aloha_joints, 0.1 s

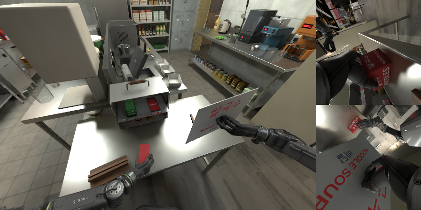R joints 9 78 -33 100 2 53 -29, 479 -285 262, 87 49 3, -49 87 0, 35, tips 11 20 104, 18 52 104, 2 82 105, -11 56 102, -23 58 92. L joints 2 48 -67 120 -56 -34 12, 363 89 47, 90 10 -42, -11 99 1, 52, tips 11 -7 106, 16 -73 107, 3 -70 105, -11 -73 102, -23 -75 92. Torso joints 758. Base. Camera 134 3 672, 72 4 -70, 5 -100 0
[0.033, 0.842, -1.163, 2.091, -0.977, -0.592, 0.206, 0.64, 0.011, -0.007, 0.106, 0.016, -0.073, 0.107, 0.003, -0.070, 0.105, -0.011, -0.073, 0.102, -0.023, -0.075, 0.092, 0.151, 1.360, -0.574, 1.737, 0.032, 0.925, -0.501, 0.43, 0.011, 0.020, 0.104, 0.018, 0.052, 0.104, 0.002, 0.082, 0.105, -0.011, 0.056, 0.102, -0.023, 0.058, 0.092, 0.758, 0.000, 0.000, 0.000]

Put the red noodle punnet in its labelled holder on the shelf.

[0.037, 0.848, -1.163, 2.101, -0.973, -0.593, 0.199, 0.46, 0.014, -0.022, 0.106, 0.017, -0.071, 0.108, 0.003, -0.065, 0.104, -0.011, -0.073, 0.102, -0.023, -0.075, 0.092, 0.151, 1.361, -0.573, 1.739, 0.033, 0.925, -0.501, 0.24, 0.013, 0.052, 0.091, 0.017, 0.052, 0.104, 0.004, 0.045, 0.097, -0.011, 0.056, 0.102, -0.023, 0.058, 0.092, 0.758, 0.000, 0.000, 0.000]
